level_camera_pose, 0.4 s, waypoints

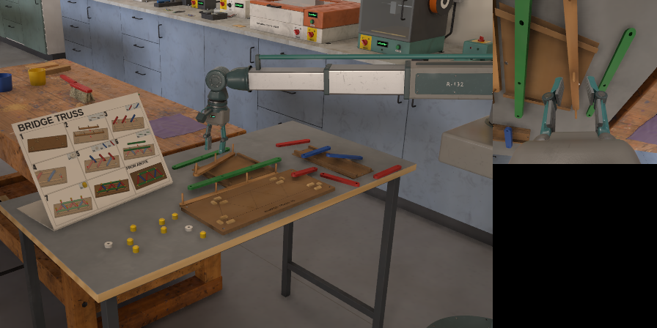R -96 716 1875, -6 100 -3, -89 -4 46, 40. Base. Camera 790, 0 38 92, 100 -1 0
R476679719494600497411496546040 B500500500

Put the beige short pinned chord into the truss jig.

R476690719
